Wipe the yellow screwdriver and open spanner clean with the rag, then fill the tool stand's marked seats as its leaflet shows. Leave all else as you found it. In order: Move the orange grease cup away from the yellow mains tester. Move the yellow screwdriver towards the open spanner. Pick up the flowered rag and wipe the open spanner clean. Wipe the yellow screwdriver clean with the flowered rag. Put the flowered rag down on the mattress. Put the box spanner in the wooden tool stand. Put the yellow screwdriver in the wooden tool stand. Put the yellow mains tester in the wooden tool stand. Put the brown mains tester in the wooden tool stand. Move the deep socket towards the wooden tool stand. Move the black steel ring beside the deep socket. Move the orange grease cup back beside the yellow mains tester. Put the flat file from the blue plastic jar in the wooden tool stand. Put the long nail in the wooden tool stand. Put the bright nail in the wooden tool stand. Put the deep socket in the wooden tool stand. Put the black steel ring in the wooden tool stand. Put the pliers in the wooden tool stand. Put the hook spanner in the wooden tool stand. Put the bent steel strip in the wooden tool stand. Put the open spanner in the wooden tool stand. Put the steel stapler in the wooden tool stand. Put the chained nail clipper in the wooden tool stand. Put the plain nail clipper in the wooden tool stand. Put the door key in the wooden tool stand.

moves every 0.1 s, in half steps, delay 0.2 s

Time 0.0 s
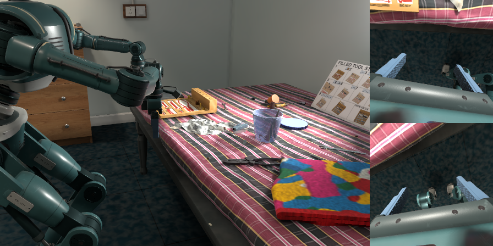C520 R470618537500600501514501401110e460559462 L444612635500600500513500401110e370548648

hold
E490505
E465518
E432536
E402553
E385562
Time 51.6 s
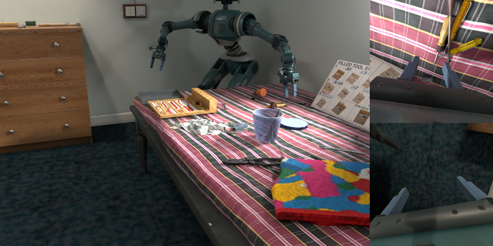C520 R442630897474594477434500575110e464558981 L651638718511597477459525587054e653571804

L506526504
L504528502498500500495
L502526500
L500516500500500500495
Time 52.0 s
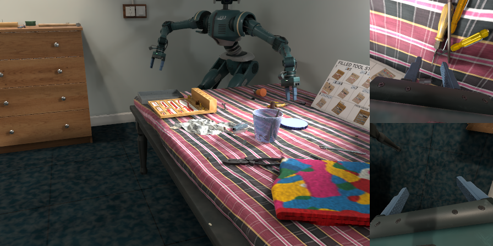C520 R442630897474594477434500575110e464558981 L653644719511597477461525589044e654573805

hold
L500500500500500500495
hold
L500500500500498500495
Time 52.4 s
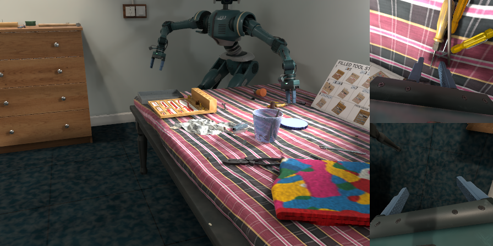C520 R442630897474594477434500575110e464558981 L654647719510597476461526588030e652575805

L500502500500498500485
L500506500
L500510500
L500512500
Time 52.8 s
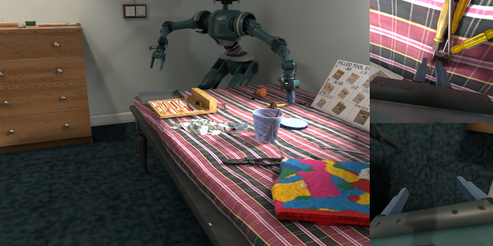C520 R442630897474594477434500575110e464558981 L654648719511597477460526588014e652576805

L500512500
L500512500
L500500500
hold
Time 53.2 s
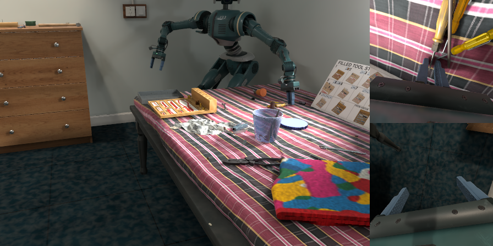C520 R442630897474594477434500575110e464558981 L654650719511597477460526588014e651577805

hold
hold
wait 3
L500498500500500500486
hold
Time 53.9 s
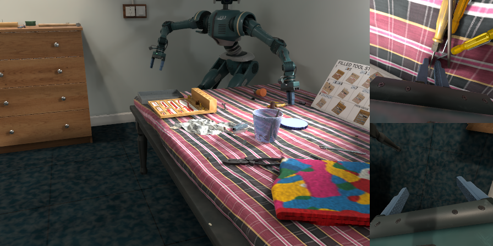C520 R442630897474594477434500575110e464558981 L654650719511597477460526588014e651577805

hold
hold
hold
hold
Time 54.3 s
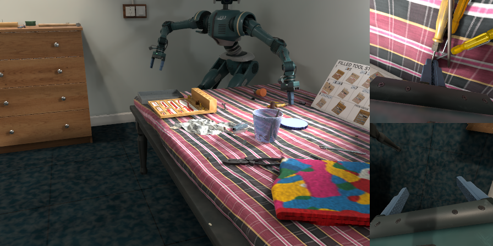C520 R442630897474594477434500575110e464558981 L654649719511597477460526588003e651576805

hold
L512498498500502500500
L526492496
L528474496
L520456498
L508442494500506500500
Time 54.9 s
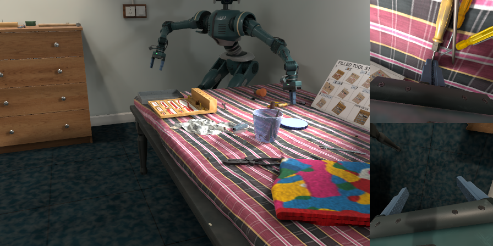C520 R442630897474594477434500575110e464558981 L658647719510597477461526588003e652575805

L496440484500510500500
L488456474500516500500
L484474466500520500500
L484482464500522500500
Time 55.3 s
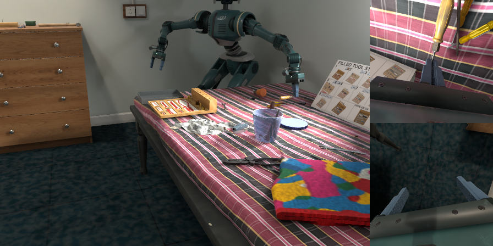C520 R442630897474594477434500575110e464558981 L658635716509597476468526591003e653569803

L484482464500522500500
L478482466500524500500
L452480466498536500500
L430478469498548500500
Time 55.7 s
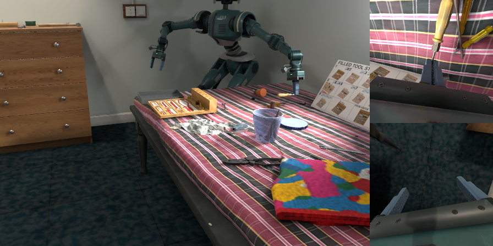C520 R442630897474594478434500575110e464558981 L654631708504597475484525596003e641568795

L424484487498546498500
L426492509498540500500
L426500523500538500500e540520522
L412498529500544502500e532510516
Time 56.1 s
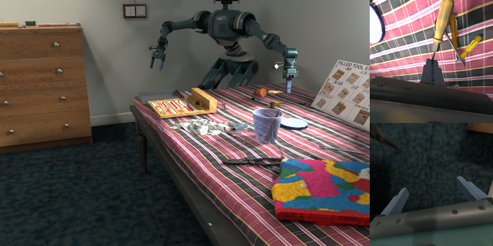C520 R442630897474594477434500575110e464558981 L638628705496597474517526595003e638569794

L394498535502552502500
L386500539502556500500
L386502541500556500500
L388502541500556502500
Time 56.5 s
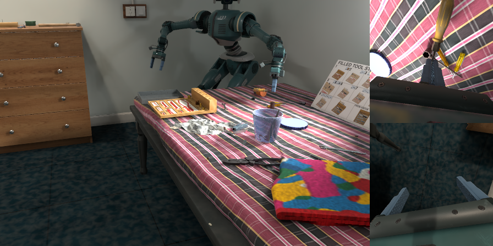C520 R442630897474594477434500575110e464558981 L616628712487597478551526582003e642572797

L390502541502556502500
L396506549502556502500
L403512559500556500500
L417520571500554500500
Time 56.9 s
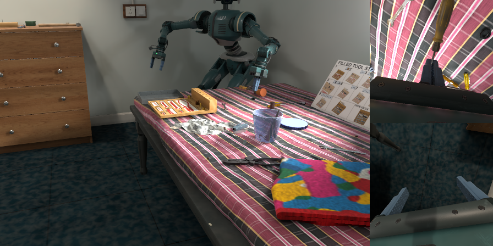C520 R442630897474594478434500575110e464558981 L592629722479597485581526553003e638576797

L427526581500554500500
L435532589502556502500
L443536591502554500500
L459546570500540500500
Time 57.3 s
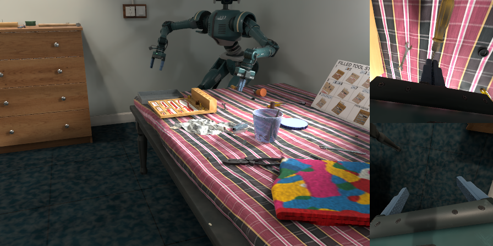C520 R442630897474594477434500575110e464558981 L575634739475597495595526515003e638580799

L476554540500524502500
L490552518
L498540504502502500500
L500522500
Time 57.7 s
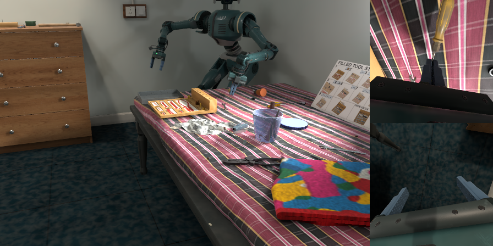C520 R442630897474594477434500575110e464558981 L569645750474596501596526495003e637585802

hold
hold
hold
hold
hold
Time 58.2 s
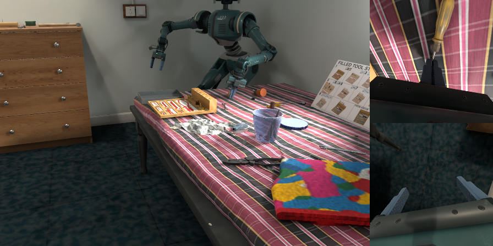C520 R442630897474594477434500575110e464558981 L569648750474597501596526495003e636586802

hold
L502498500
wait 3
L500502500
L500506500
L500510500
L500512500
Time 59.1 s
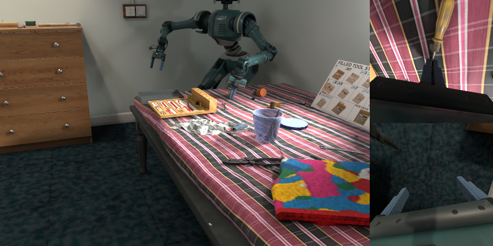C520 R442630897474594477434500575110e464558981 L569648750474597501596526495003e636586802

L500512500
L500514500
L500498500
hold
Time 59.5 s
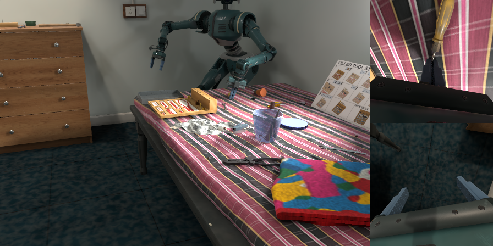C520 R442630897474594477434500575110e464558981 L569650750474596502596526495003e636587802

hold
hold
hold
hold
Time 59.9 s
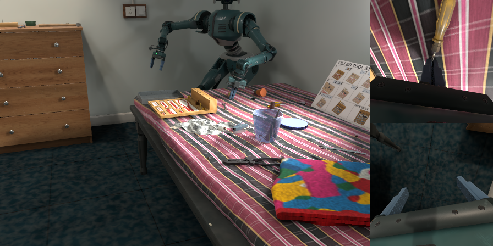C520 R442630897474594477434500575110e464558981 L569649750474597501596526495003e636587802

L500500500500500500512
hold
hold
hold
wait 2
